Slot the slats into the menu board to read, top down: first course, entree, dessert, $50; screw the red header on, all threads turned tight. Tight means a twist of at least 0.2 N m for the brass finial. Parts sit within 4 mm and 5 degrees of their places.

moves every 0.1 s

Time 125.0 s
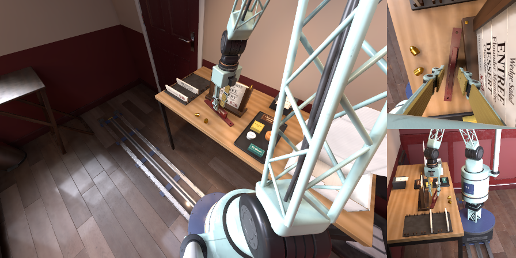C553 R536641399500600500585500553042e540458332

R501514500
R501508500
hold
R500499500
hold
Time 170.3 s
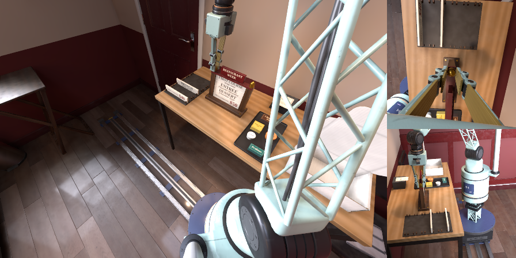C553 R528600439500600500573500568025e537460335

R500500500500516500500
R500500500500533500500
R500500500500541500500
R500500500500541500500
R500500500500541500500
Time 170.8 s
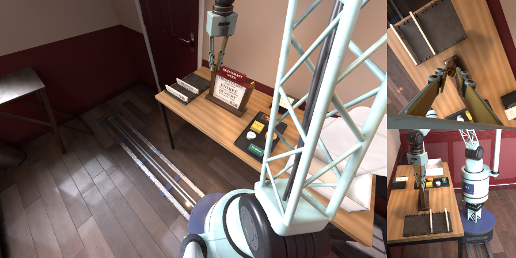C553 R528600439500600500599500513025e537460335

R500500500500541500500
R500500500500537500500
R500499500500522500500
hold
hold
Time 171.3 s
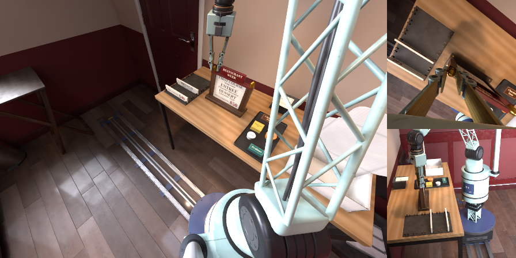C553 R528600439500600500596500471025e537460335

hold
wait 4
R500498500500517500500
R500498500500534500500
R500498500500541500500
R500498500501541500500
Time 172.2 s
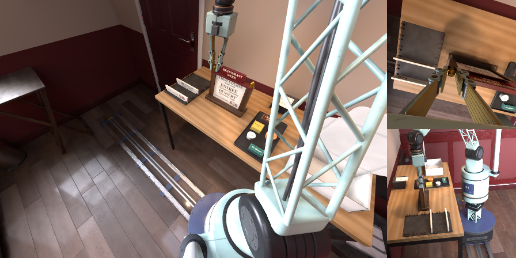C553 R528600439500600500577500436025e537460335

R499498500501541500500
R499498500500541500500
R500498500500537501500
R500499500500522501500
R500499500500508501504
